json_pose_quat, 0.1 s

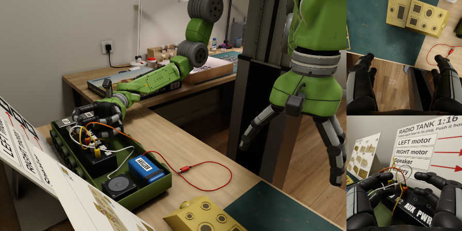R 612 4 113, 73 68 1, 68 -73 -1, 39, tips 19 -28 131, 18 27 131, -18 27 131, -18 -27 131. L 365 382 168, 0 0 -100, 31 -95 0, 126, tips 18 74 147, 18 -74 147, -18 -74 147, -18 74 147. Base. Camera 721 554 420, -49 -74 -46, -83 55 0
{"right": {"position": [0.612, 0.004, 0.113], "rotation": [0.262, -0.655, -0.255, -0.661], "gripper": 0.039, "thumb": [0.019, -0.028, 0.131], "index": [0.018, 0.027, 0.131], "middle": [-0.018, 0.027, 0.131], "ring": [-0.018, -0.027, 0.131]}, "left": {"position": [0.365, 0.382, 0.168], "rotation": [0.001, -0.988, -0.156, 0.001], "gripper": 0.126, "thumb": [0.018, 0.074, 0.147], "index": [0.018, -0.074, 0.147], "middle": [-0.018, -0.074, 0.147], "ring": [-0.018, 0.074, 0.147]}, "base": [0.000, 0.000, 0.000]}

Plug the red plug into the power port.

{"right": {"position": [0.575, -0.004, 0.131], "rotation": [0.250, -0.635, -0.273, -0.678], "gripper": 0.066, "thumb": [0.019, -0.042, 0.144], "index": [0.018, 0.043, 0.145], "middle": [-0.018, 0.043, 0.145], "ring": [-0.018, -0.043, 0.145]}}
